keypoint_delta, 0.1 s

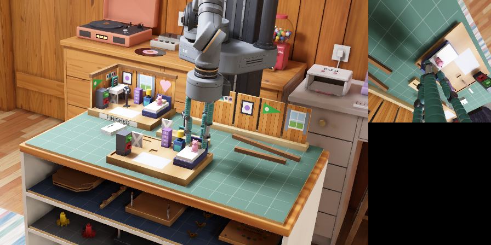R 85 599 1324, -1 100 7, -44 5 -90, 42. Base. Camera 681, 3 38 92, 100 -7 0

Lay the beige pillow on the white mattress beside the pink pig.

R493502494509497504514503513 B500500500
